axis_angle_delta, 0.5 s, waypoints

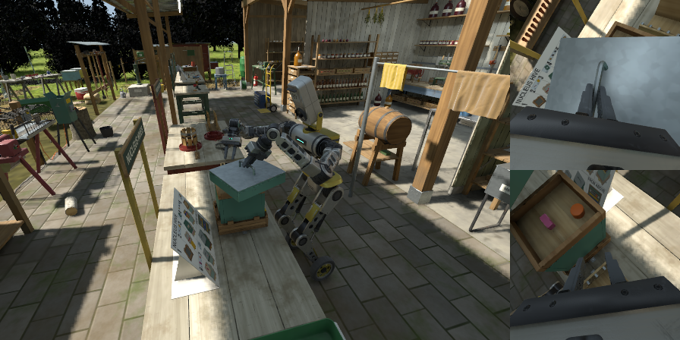R 546 -90 295, 39 46 -80, 76 -65 0, 36. L 570 240 397, 48 -38 -79, -88 -22 -42, 10. Base. Camera 950 1200 901, -36 -81 -46, -91 41 -1

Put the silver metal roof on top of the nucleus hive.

right position: 0.0 0.0 0.0
left position: -0.2 -13.2 -4.6; rotation: -0.01 -0.01 -1.00 23.2; gripper: 0.0
base: 0.0 0.0 0.0
